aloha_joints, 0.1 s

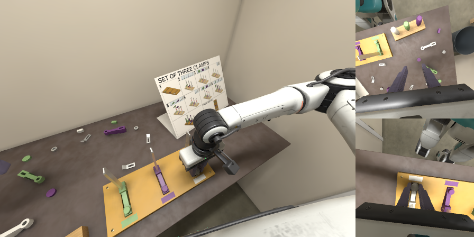R joints 88 40 -102 131 -101 81 -102, 310 -127 872, 1 0 -100, -25 97 0, 26. L joints 113 80 -88 119 -74 110 -130, 339 370 1069, 0 0 -100, -15 99 0, 50. Torso joints 369. Base. Camera 147 -18 1340, 68 -16 -72, -22 -97 0
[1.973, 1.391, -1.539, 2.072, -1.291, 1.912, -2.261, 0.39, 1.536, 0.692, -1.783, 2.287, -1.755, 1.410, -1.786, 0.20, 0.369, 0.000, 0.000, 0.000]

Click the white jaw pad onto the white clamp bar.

[1.973, 1.387, -1.539, 2.068, -1.290, 1.913, -2.261, 0.39, 1.522, 0.691, -1.794, 2.278, -1.771, 1.399, -1.791, 0.00, 0.369, 0.000, 0.000, 0.000]
